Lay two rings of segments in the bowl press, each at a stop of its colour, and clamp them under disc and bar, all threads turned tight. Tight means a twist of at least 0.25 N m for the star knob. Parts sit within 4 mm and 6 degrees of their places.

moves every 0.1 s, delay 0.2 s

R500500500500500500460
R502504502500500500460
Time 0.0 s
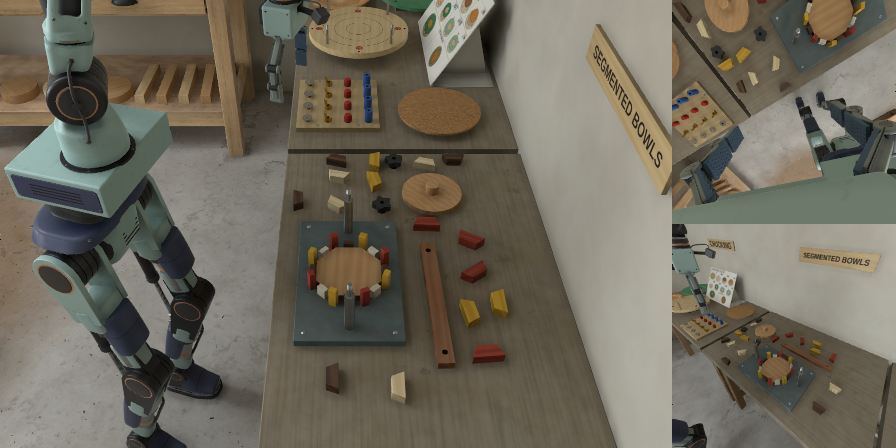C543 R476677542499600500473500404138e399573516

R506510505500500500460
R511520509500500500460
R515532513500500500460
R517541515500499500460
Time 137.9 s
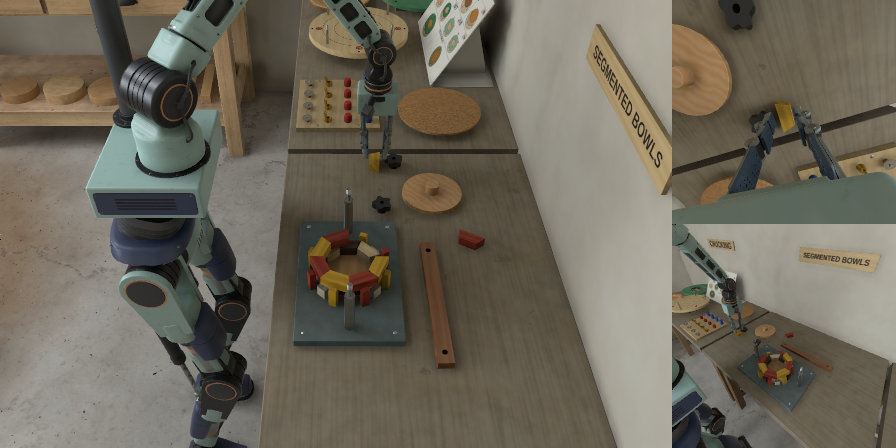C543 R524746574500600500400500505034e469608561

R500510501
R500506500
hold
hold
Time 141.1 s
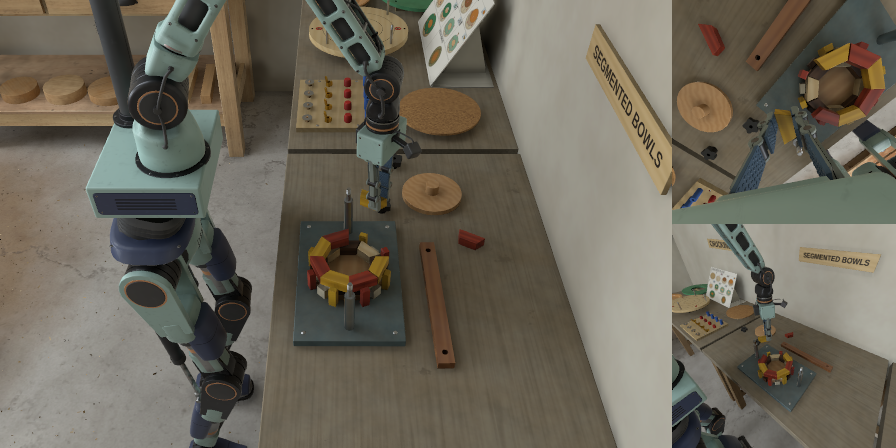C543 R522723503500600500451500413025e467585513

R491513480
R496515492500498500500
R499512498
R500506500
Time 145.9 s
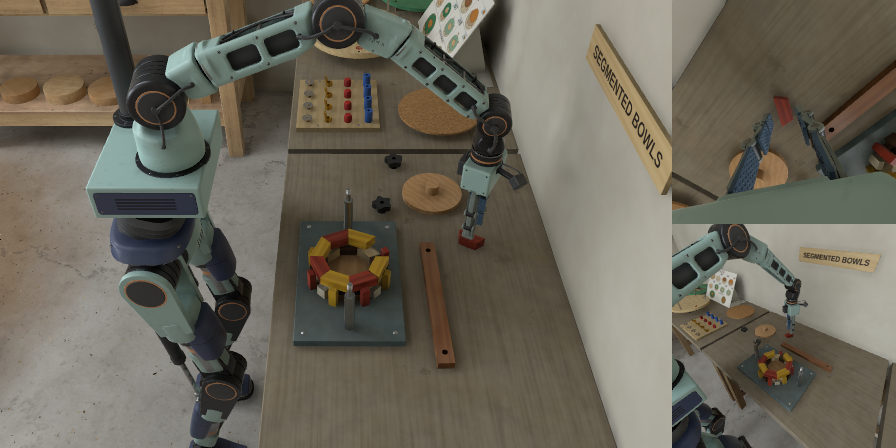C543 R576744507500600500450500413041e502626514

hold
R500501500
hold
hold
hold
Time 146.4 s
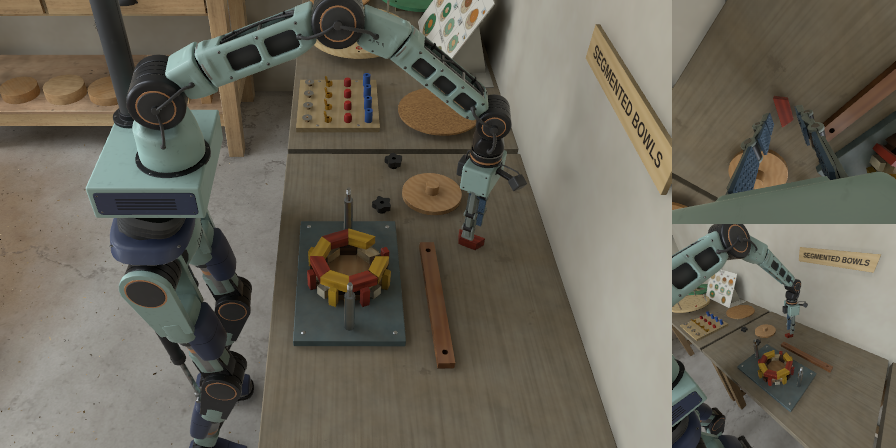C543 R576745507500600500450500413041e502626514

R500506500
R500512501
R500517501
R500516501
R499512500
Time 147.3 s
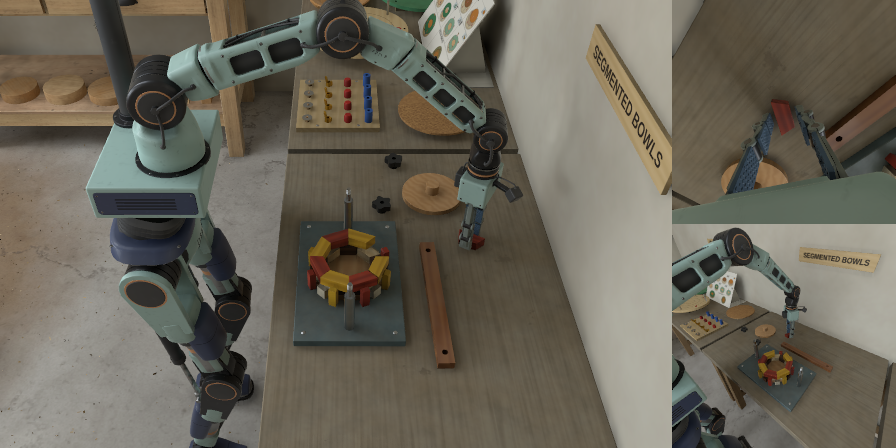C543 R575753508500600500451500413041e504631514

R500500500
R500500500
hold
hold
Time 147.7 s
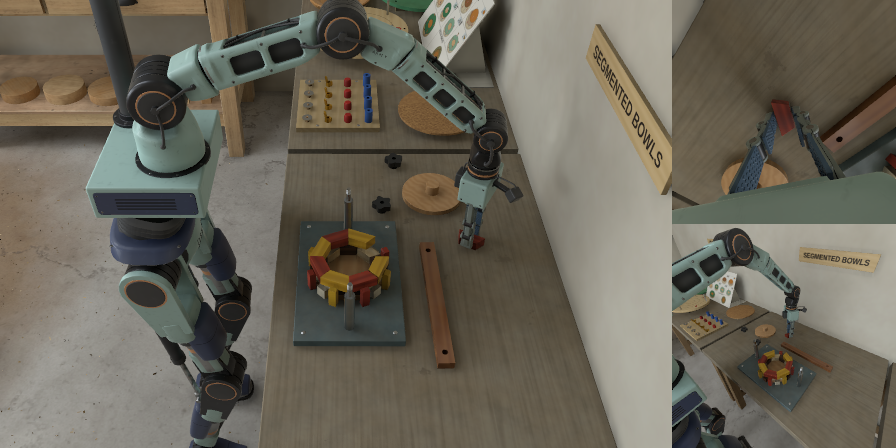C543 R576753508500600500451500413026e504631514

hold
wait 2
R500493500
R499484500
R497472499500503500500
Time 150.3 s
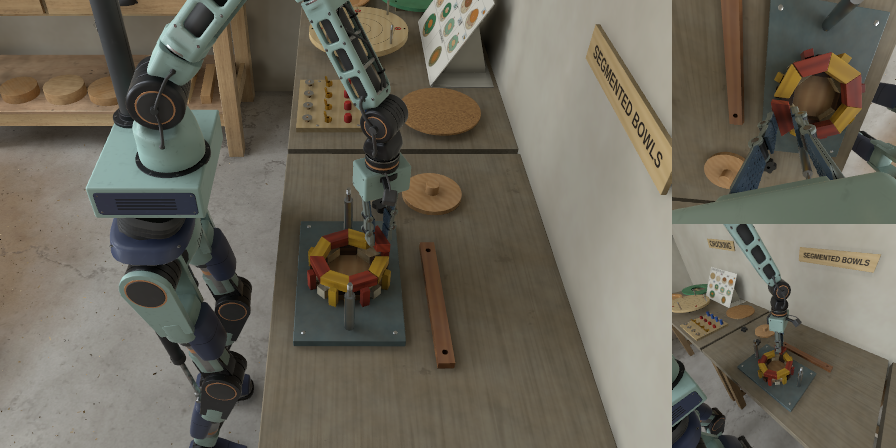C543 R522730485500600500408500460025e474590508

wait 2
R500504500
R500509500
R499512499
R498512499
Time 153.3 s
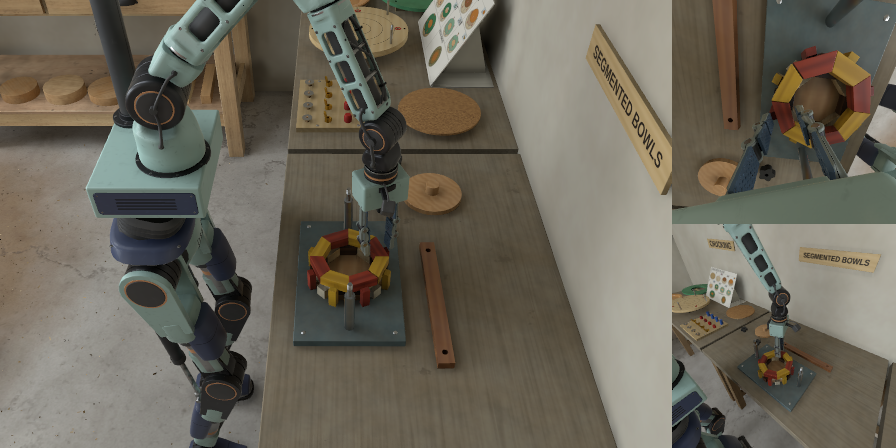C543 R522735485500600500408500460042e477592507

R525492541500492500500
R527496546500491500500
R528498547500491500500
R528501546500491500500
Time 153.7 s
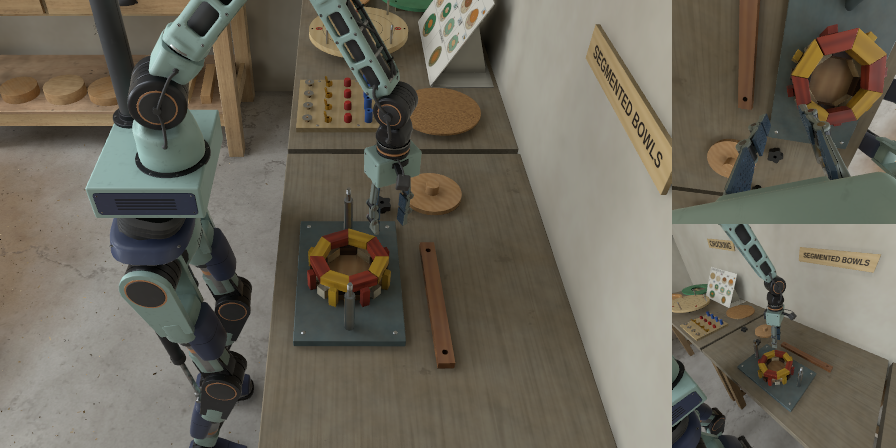C543 R531729500500600500412500453052e477592517

R529502547500490500500
R529502547500490500500
R529503547501491500500
R528505546501491499500
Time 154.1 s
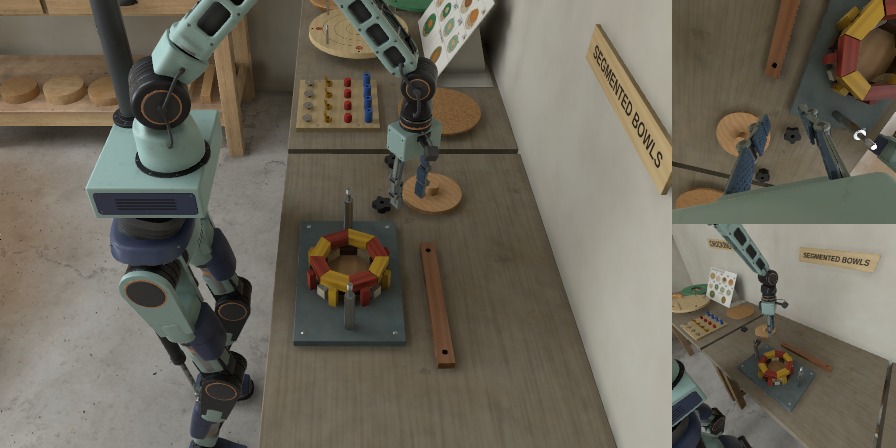C543 R543730520499600499420499441052e481598527

R527508545501491499500
R523511538500493499500
R518513530500496499500
R511516517
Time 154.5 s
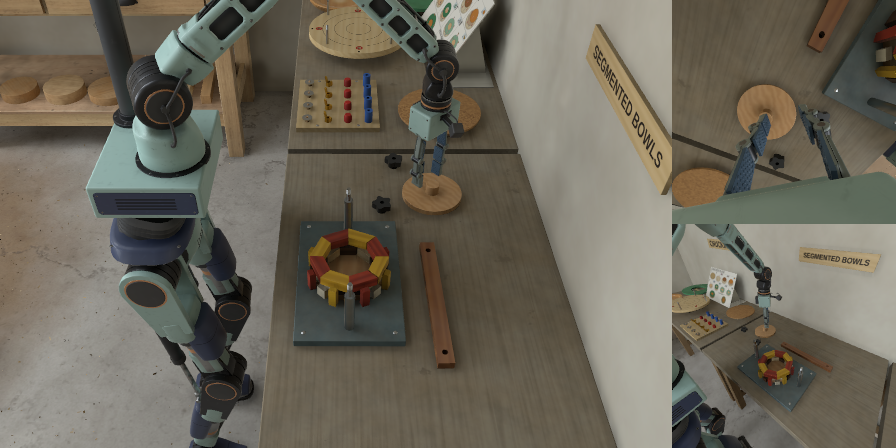C543 R554732540499600500428499430052e487608535

R505517507501499499500
R501512501
R500507499
hold
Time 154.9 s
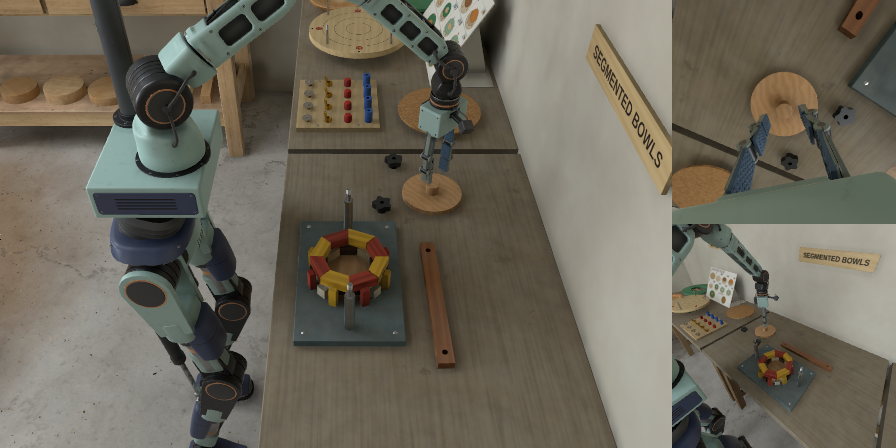C543 R558739547500600500430500428052e490614537

R500501500
hold
hold
hold
R500504501
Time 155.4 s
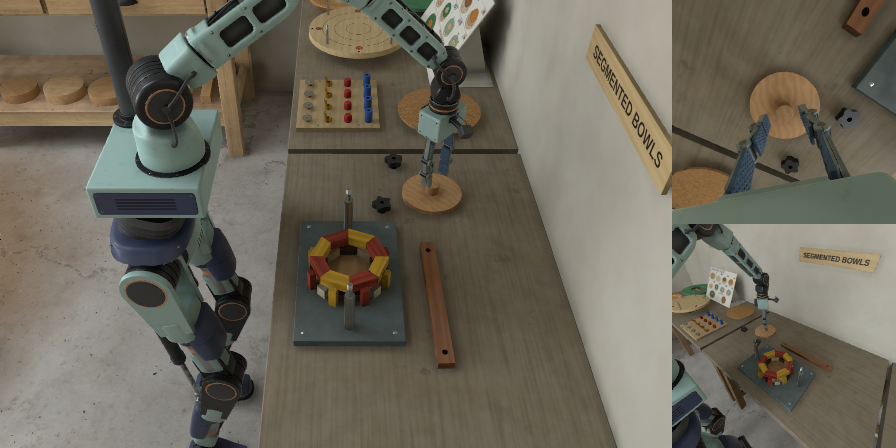C543 R558740547500600500430500428052e490615537

R499509502
R499515502
R499517501
R500516500
R500512500
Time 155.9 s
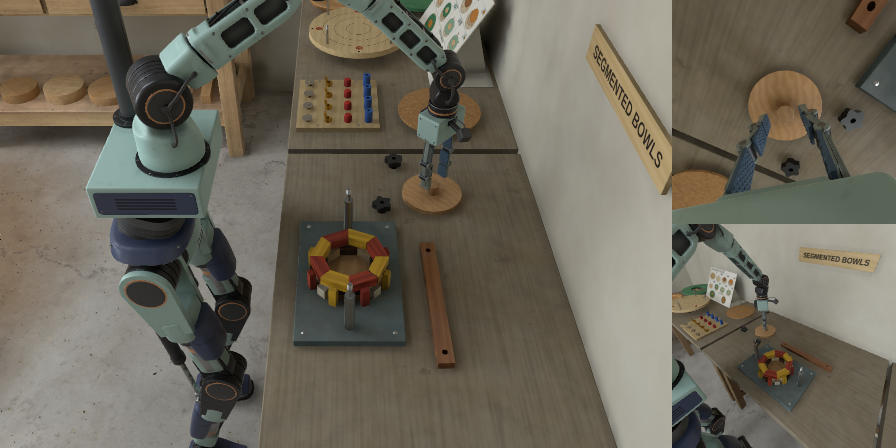C543 R558744547500600500430500428052e491617538

R500508500
R500504500
hold
hold
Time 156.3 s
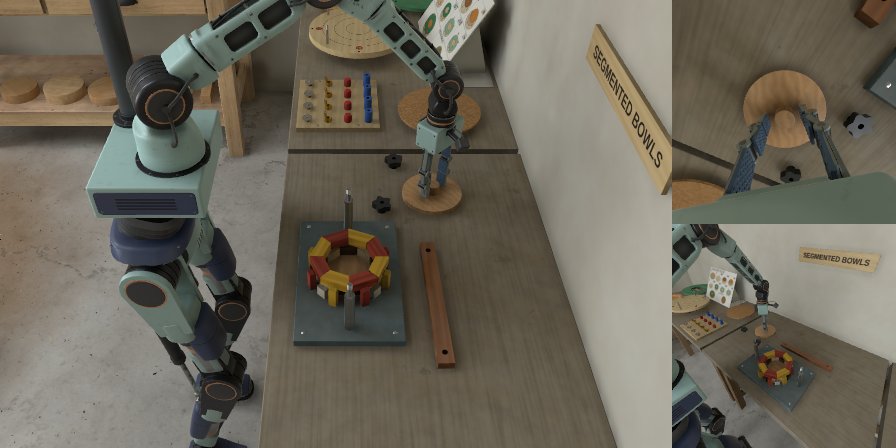C543 R558749547500600500430500428052e493620538

R500500500500500500468
hold
hold
hold
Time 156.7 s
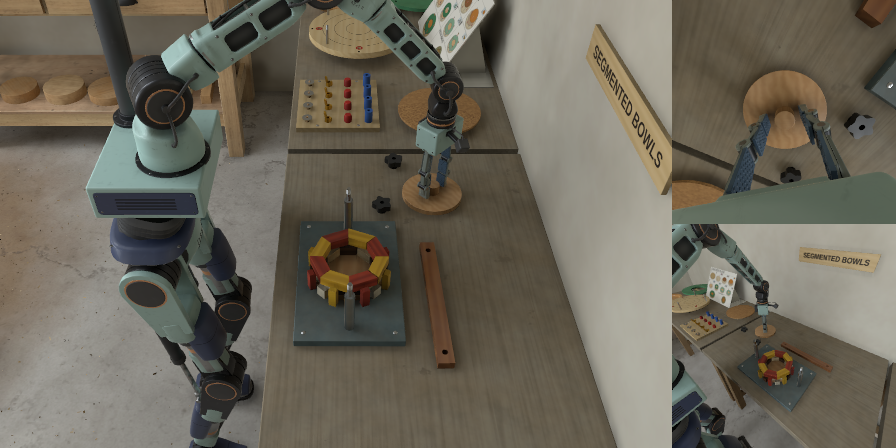C543 R558750547500600500430500428051e493620538

hold
hold
hold
hold
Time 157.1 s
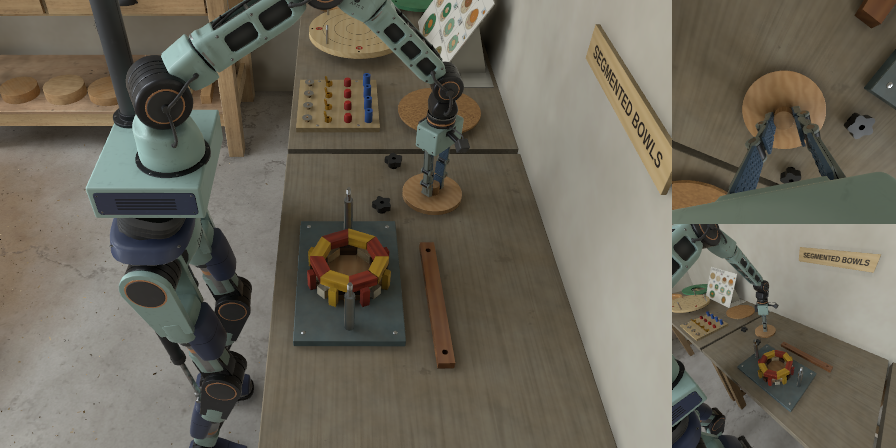C543 R558750547500600500430500428031e493620538

R500492500e497496503
R500483500
R499470495
R496462487
R492461476
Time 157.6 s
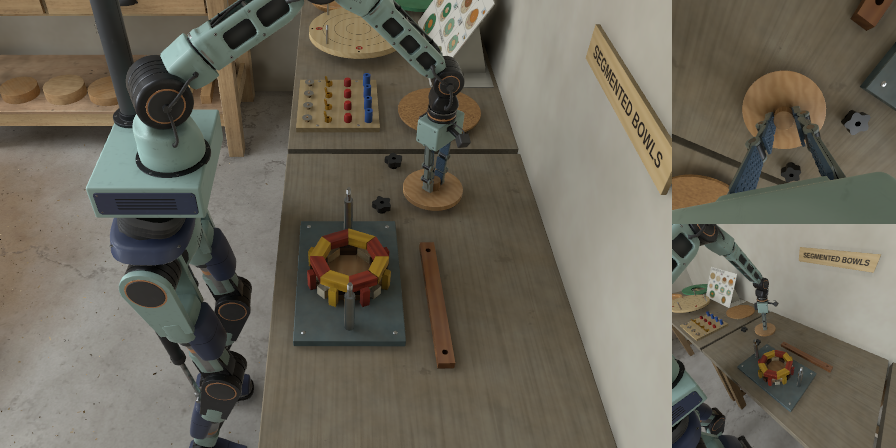C543 R558745547500600500430500428031e492618539

R486466466
R481473460
R478478456
R475484456
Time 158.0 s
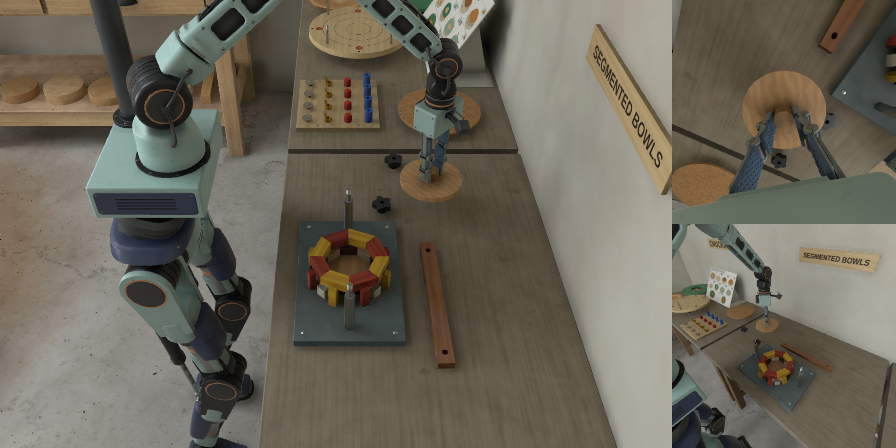C543 R554730536501600500430501428031e486606533

R473487457
R471489457
R470490458
R468491458
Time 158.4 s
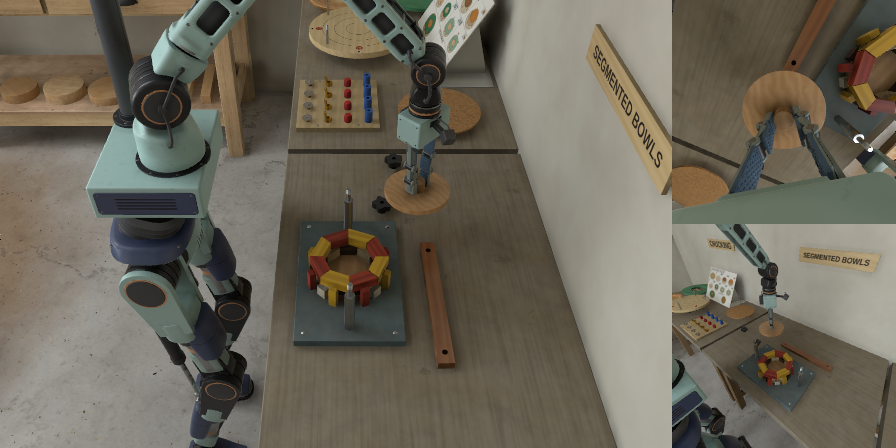C543 R541722515501600501430501428031e476592521

R467493458
R466495460
R464496460499500501500
R463498463
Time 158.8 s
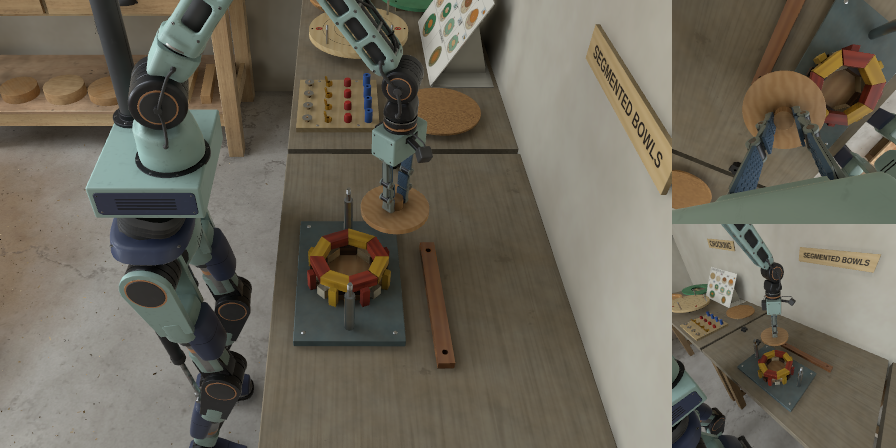C543 R529720499501600501430501428031e470587514

R463500465
R466505471
R472509479
R483513489
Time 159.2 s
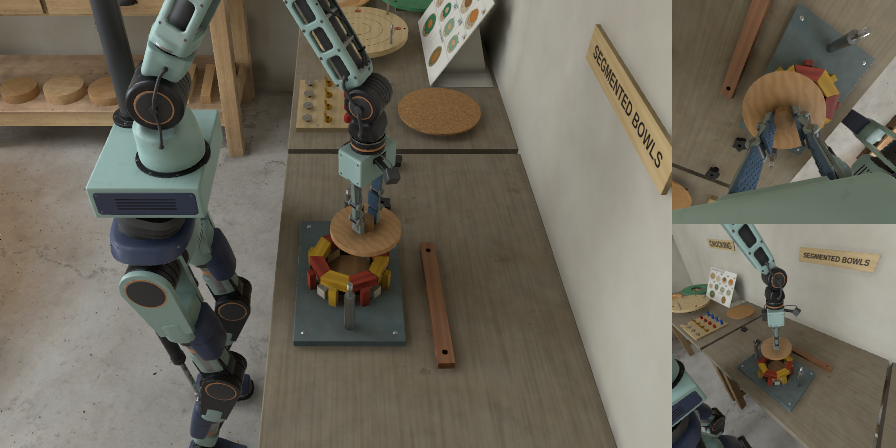C543 R513719483501600500430501428031e462582506

R493514496
R499511500
R500506501
hold
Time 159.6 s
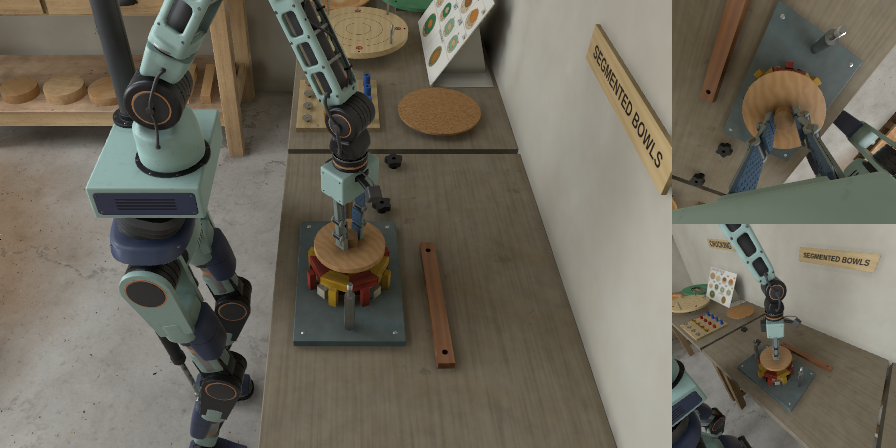C543 R507725478500600500430500428031e463582503

R500500500
hold
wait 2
R500504500
R500509500
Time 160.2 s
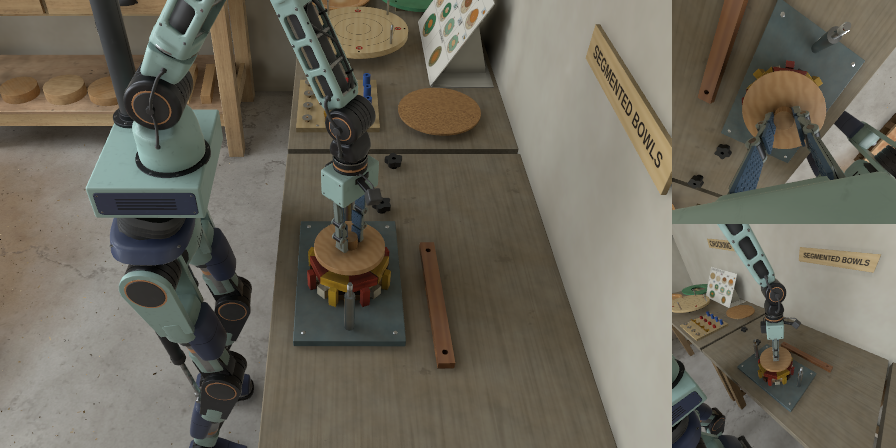C543 R507726478500600500430500428031e464583502

R500511500
R499511500
R499508501
R500504500
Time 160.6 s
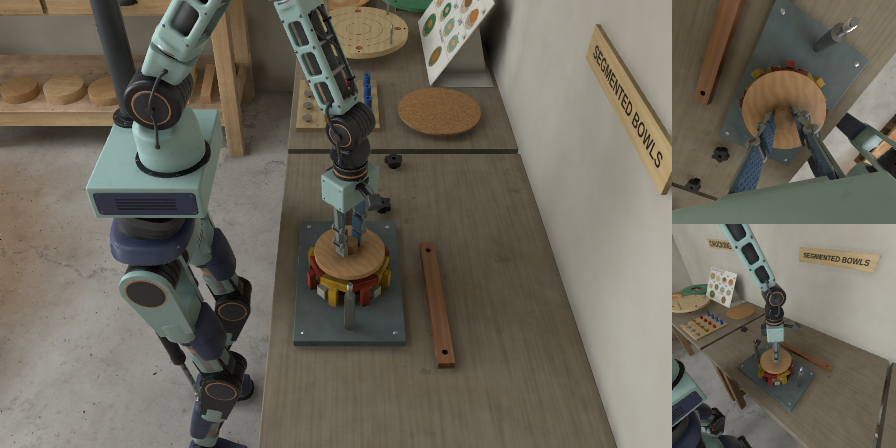C543 R507730478500600500430500428031e467584502

R500501500
hold
R500501500
hold
R500501500500500500521
hold
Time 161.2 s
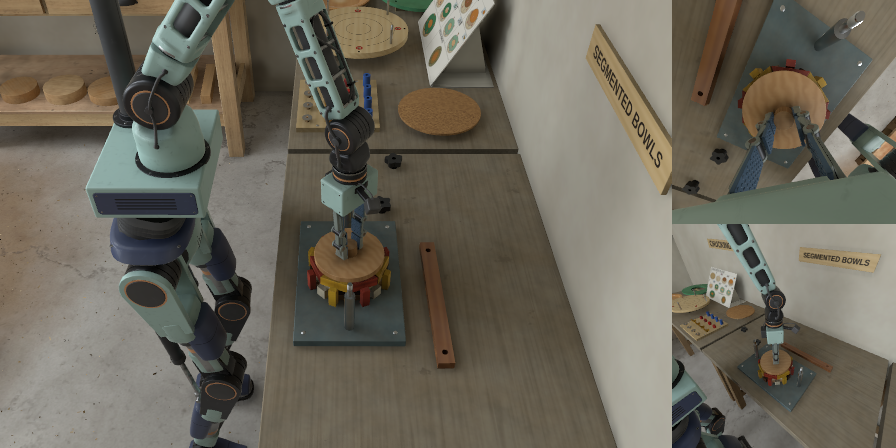C543 R507731479500600500430500428031e468585501

hold
hold
hold
hold
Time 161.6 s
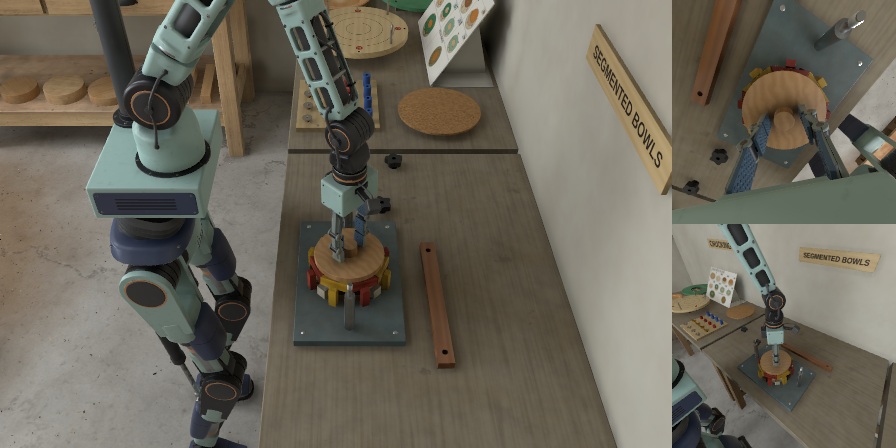C543 R507732479500600500430500428052e468586501

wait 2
R500492500
R501484500500500500497
R504480499500502500500
R510481498500504500500
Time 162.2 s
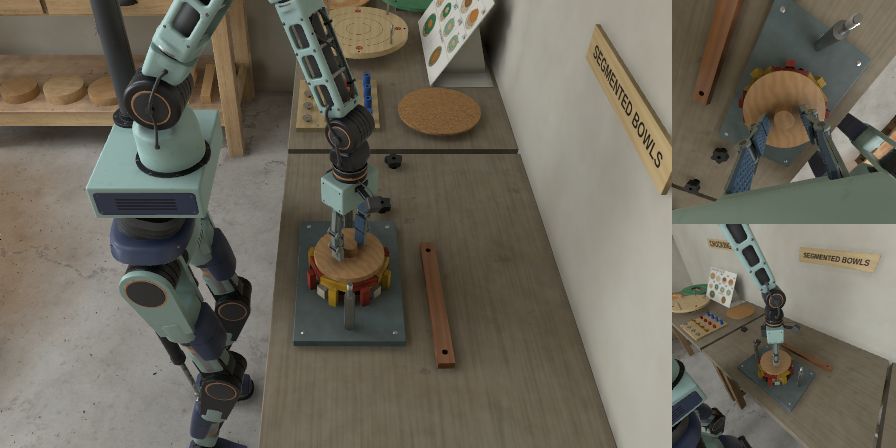C543 R507729479500600500430500428052e467585501

R520487496500507500500
R528494495500511500500
R535500493500515501500
R539504492500518500500
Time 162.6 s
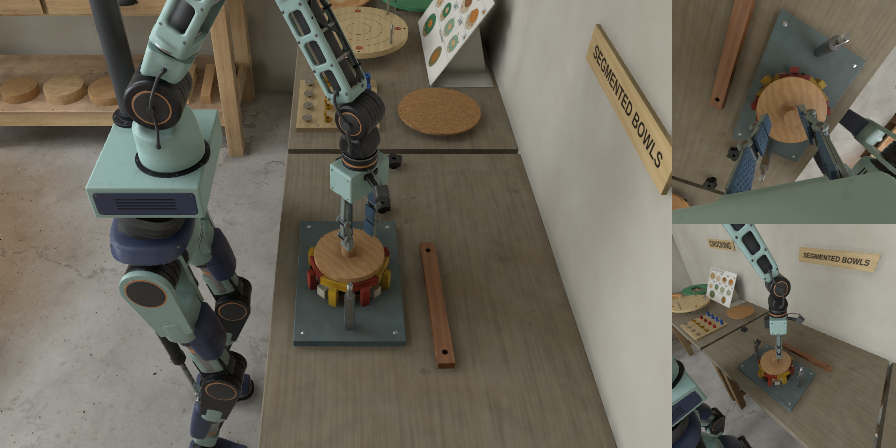C543 R515723477500600500423500436049e466584504

R540507492500518500500
R539509492500518499500
R539512493500519499500
R538514493500519499500
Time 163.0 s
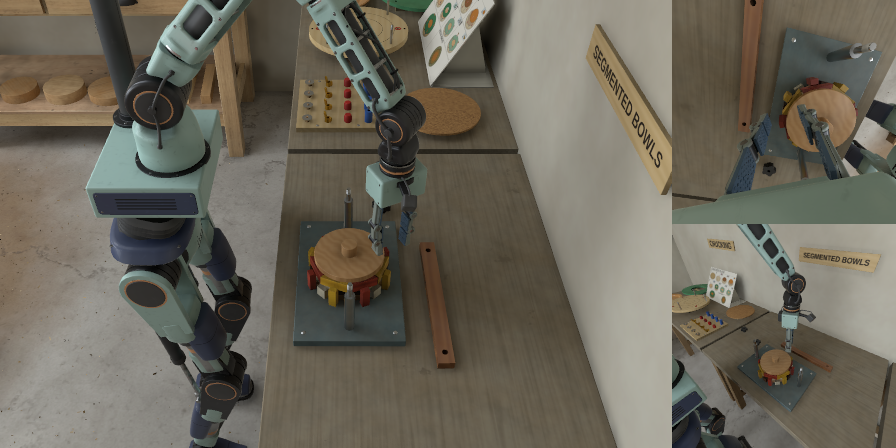C543 R530725474499600500410499456049e475590505

R536517493500518499500
R532521494500517499500
R524525495500514499500
R515527496500511499500
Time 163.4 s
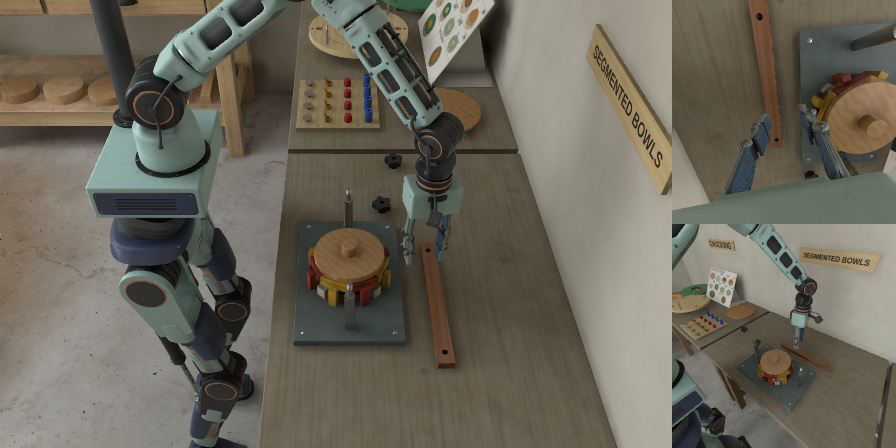C543 R546731472499600500401499483049e488602505

R508525498500507499500
R503521500
R500513500
R500506500
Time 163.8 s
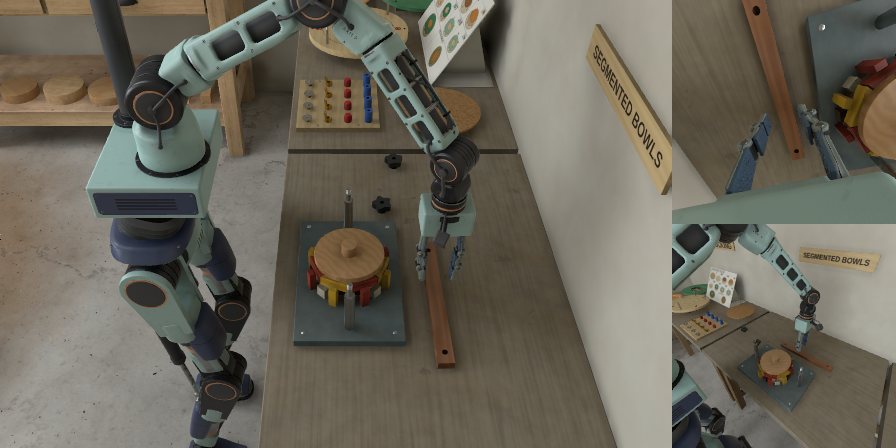C543 R552742470499600500400499497049e496613504

R500503500
hold
hold
hold
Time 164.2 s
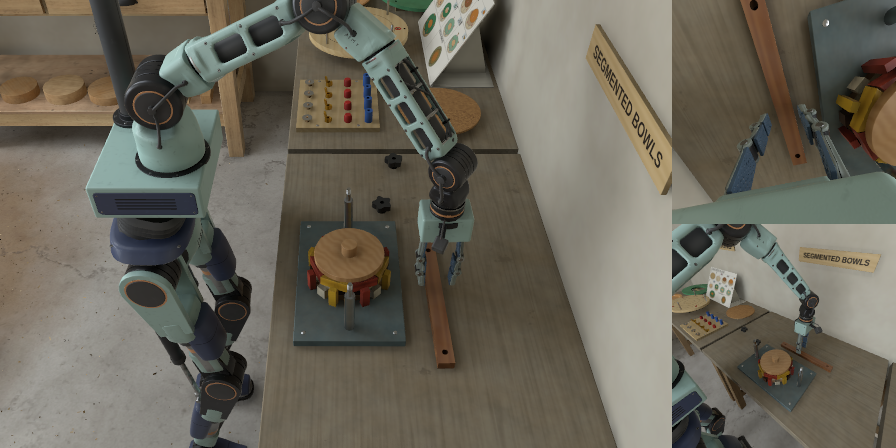C543 R552745470500600500400500497049e497615504

hold
R500507500
R500513499
R500518499
R501518499
R500514500
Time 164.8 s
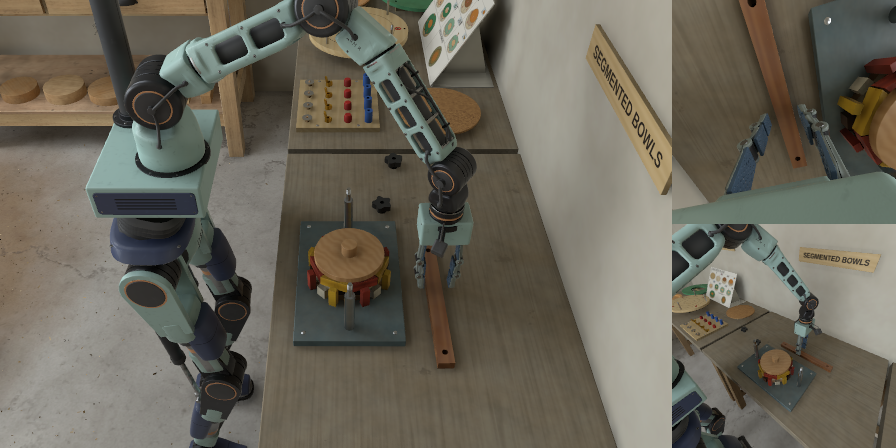C543 R552748470500600500400500497049e498617503

R500507500
R500503500
hold
hold
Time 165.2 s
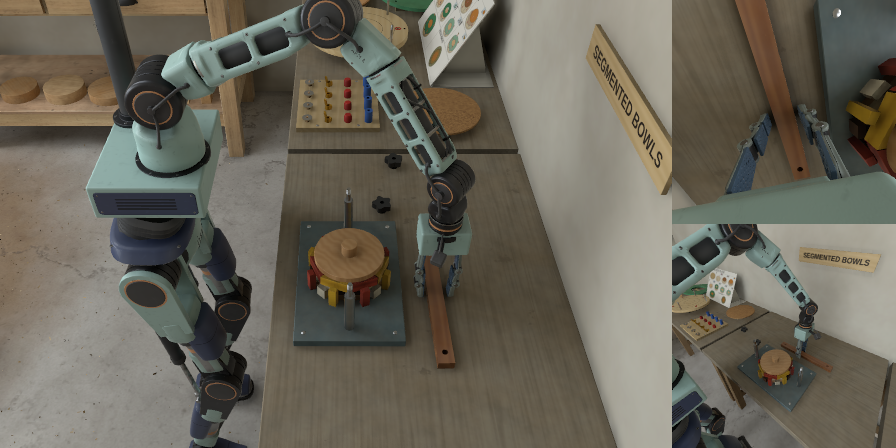C543 R552754470500600500400500497049e500621502

R500499501500500500471
hold
R500500500
hold
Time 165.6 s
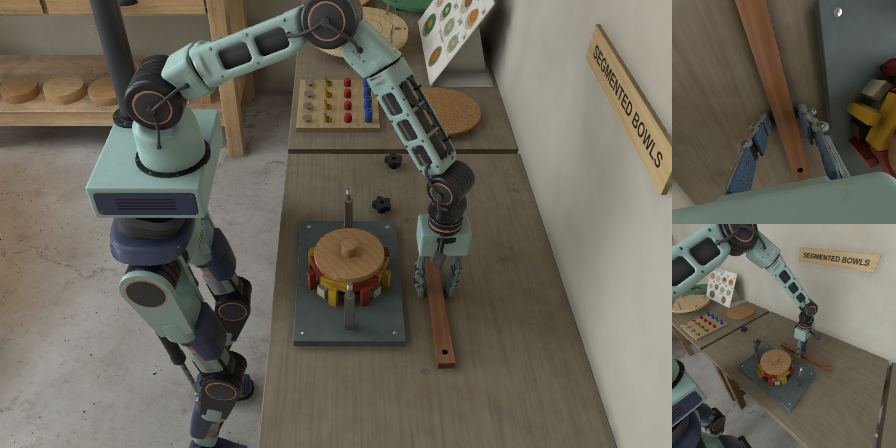C543 R552754470500600500400500497049e500621502

hold
hold
hold
hold
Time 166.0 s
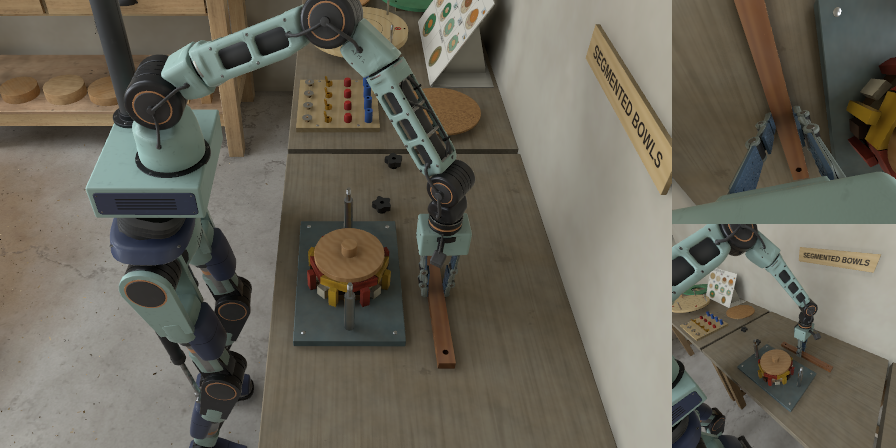C543 R552754470500600500400500497031e500621502

R500493500
R500483500
R499469500
R497458501
R494451502
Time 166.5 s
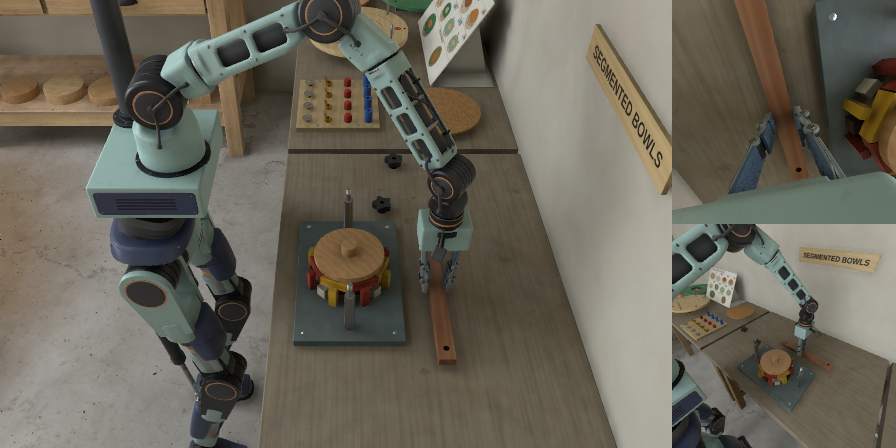C543 R552749470500600500400500497031e499619503

R489449504
R482452506500501501500e475468514
R475455508
R467462512
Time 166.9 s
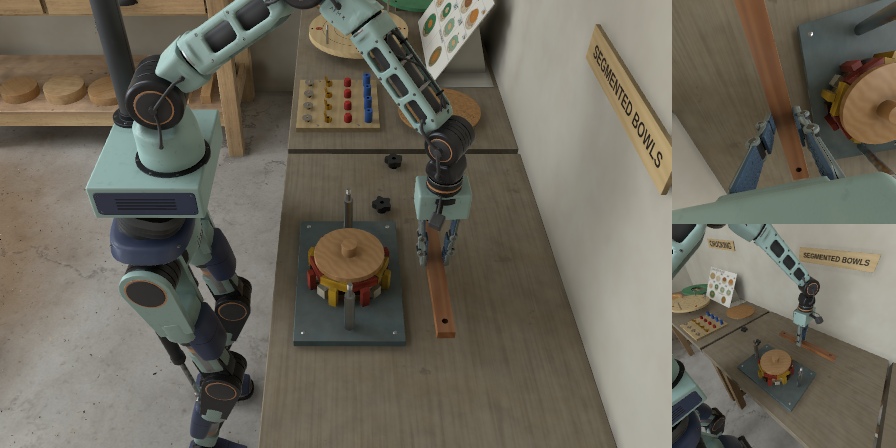C543 R549729471501600500400501497031e490606506

R461468513
R457474514
R455480516
R453487516
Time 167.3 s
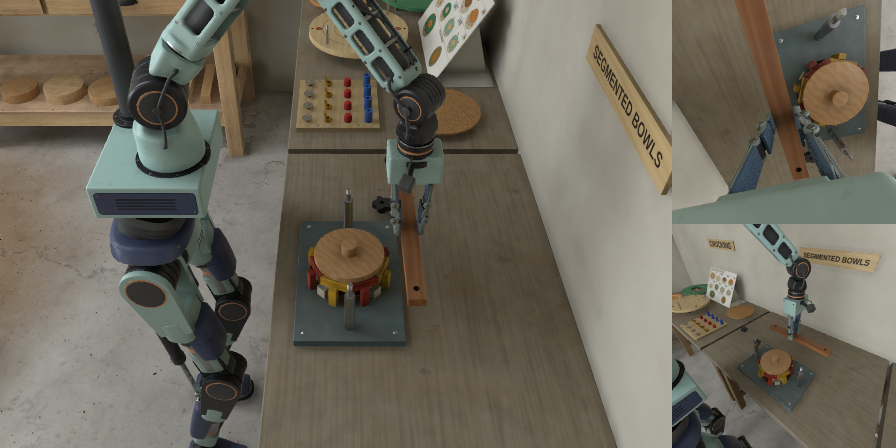C543 R534713476501600500400501498031e475590511

R454493516500501501500
R460501514
R470508510
R483514505
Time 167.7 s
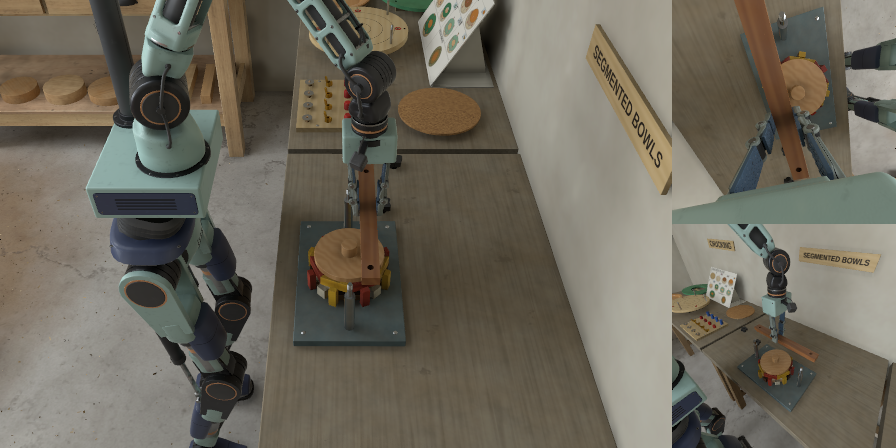C543 R512708484501600500400501499031e454578512

R494516502
R499512501
R500506500
R500502500
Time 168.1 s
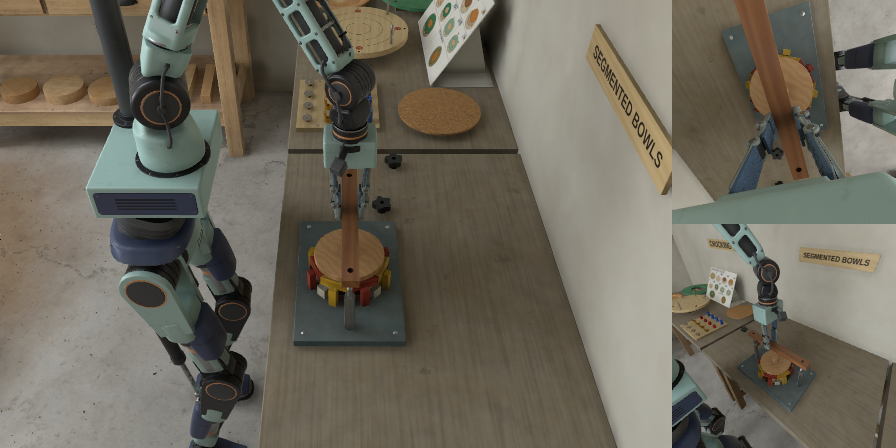C543 R507713485500600500400500499031e454578513

R500501500
hold
hold
hold
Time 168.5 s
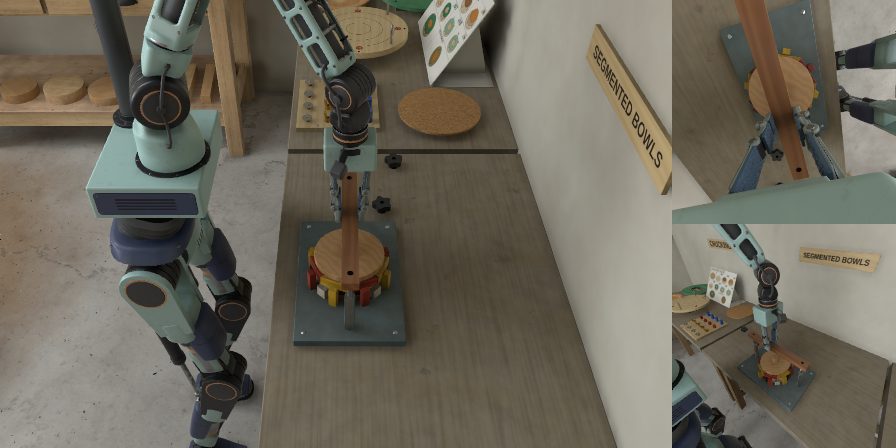C543 R507715485500600500400500499031e456579513

R500502500
R500505499
R500507499
R500507500
R500505501
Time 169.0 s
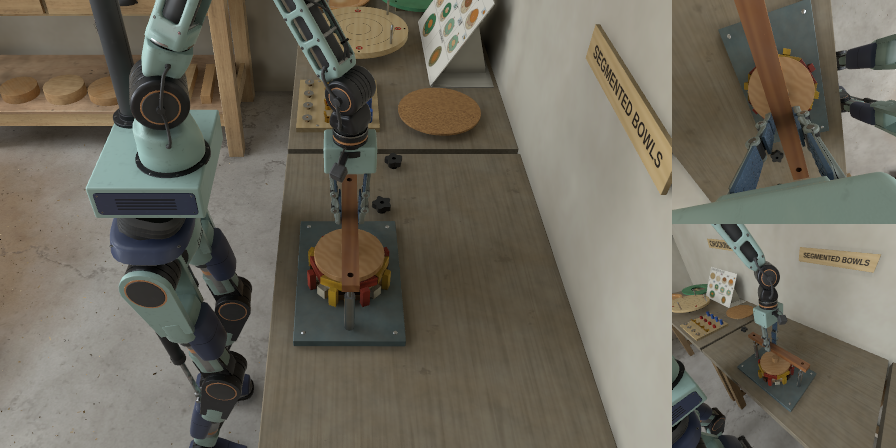C543 R507716485500600500400500499031e457579513

R500502500
R500501500
R500501500
hold
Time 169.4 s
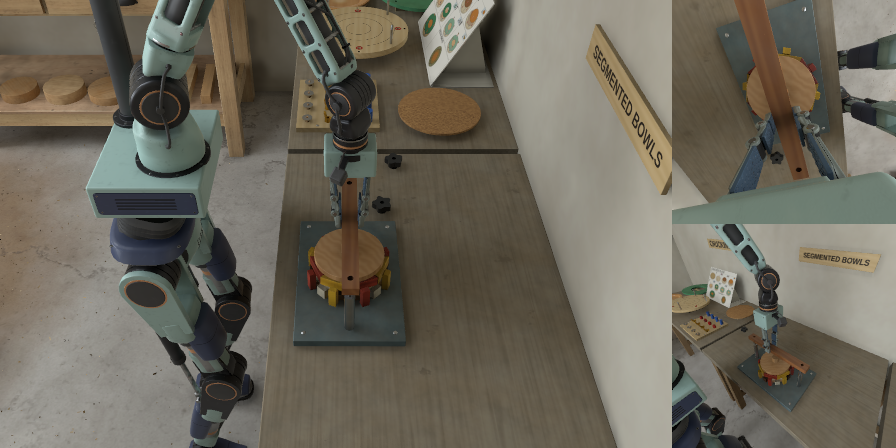C543 R507718485500600500400500499031e459580513

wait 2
R500502500
R500505500
R500506500
R500506500
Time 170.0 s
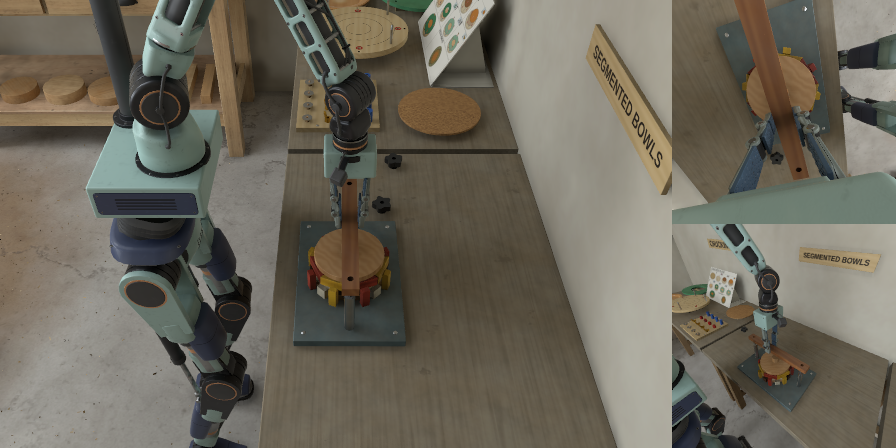C543 R507719485500600500400500499031e459580513

R500504500
R500503500
hold
hold
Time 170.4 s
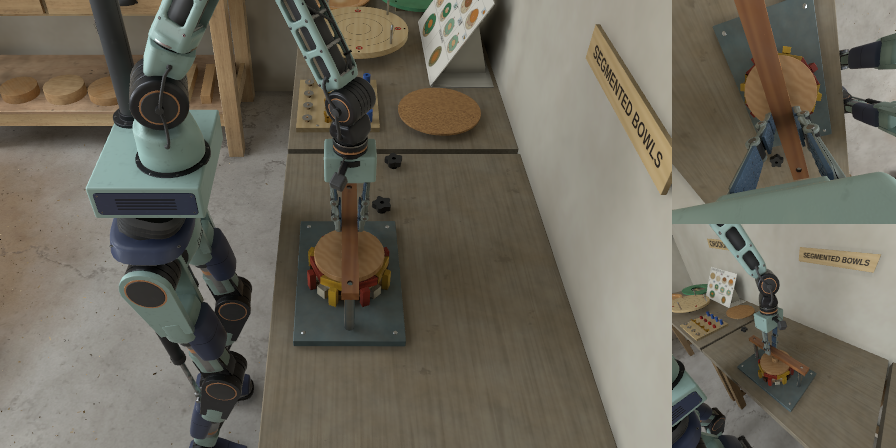C543 R507721485500600501400500499031e461581512

R500501500
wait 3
R500505500
R500510500
R500510500
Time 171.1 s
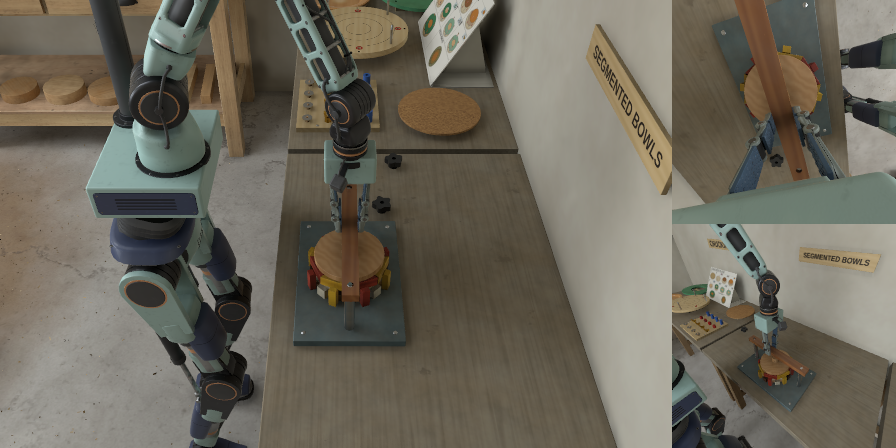C543 R507722485500600501400500499031e462581512

R500507500499499500500
hold
hold
hold
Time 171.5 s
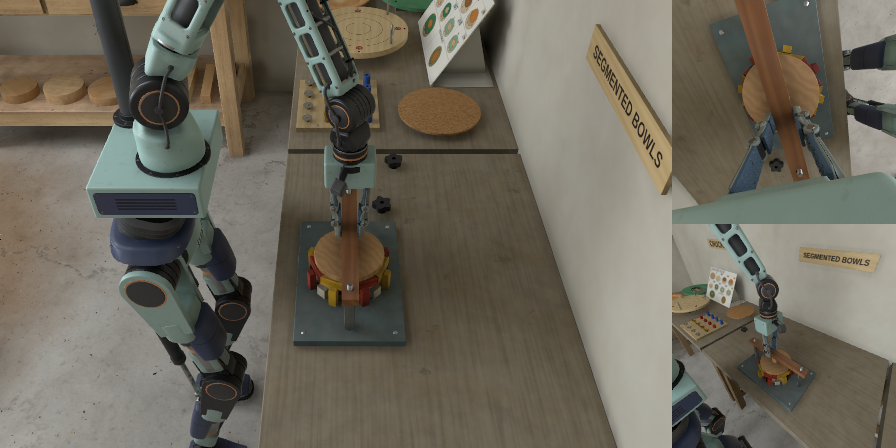C543 R507725485500600499400500498031e464583513

R501500500501500500519
hold
hold
hold
